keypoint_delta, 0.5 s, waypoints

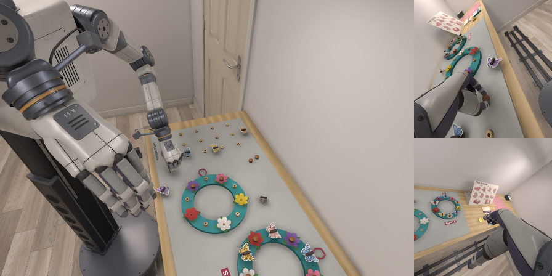R -138 294 221, 0 100 0, 87 0 -50, 96, tips 15 -12 123, 21 106 124, 4 106 125, -13 107 122, -28 104 102. L -153 770 636, 1 100 0, -52 1 85, 5, tips 15 -32 125, 16 -60 126, 6 -44 70, -10 -40 62, -21 -40 56. Base. Camera 800, 0 68 73, 100 0 0

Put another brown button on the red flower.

R500500500 L525450445499500496501501508t501487496i502511497m500500495r500500497l500499497 B500500500
